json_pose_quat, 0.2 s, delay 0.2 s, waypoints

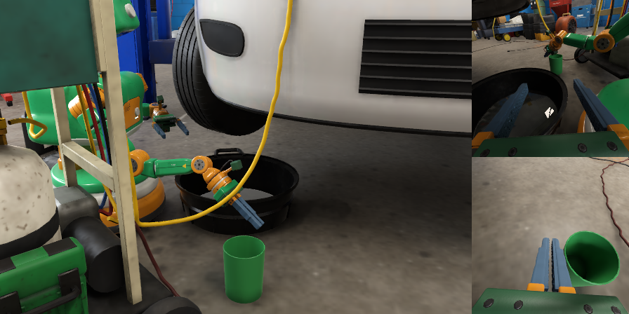R 593 -273 167, 75 -28 -60, -34 -94 2, 4. L 230 137 285, 61 -77 -18, -79 -62 1, 80. Camera 704 -1255 720, -16 93 -34, 99 17 0
{"right": {"position": [0.593, -0.273, 0.167], "rotation": [0.086, 0.881, -0.152, 0.440], "gripper": 0.004}, "left": {"position": [0.230, 0.137, 0.285], "rotation": [0.283, 0.693, -0.332, 0.574], "gripper": 0.080}}

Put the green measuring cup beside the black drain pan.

{"right": {"position": [0.593, -0.294, 0.161], "rotation": [0.086, 0.880, -0.152, 0.441], "gripper": 0.034}, "left": {"rotation": [0.282, 0.692, -0.333, 0.575]}}
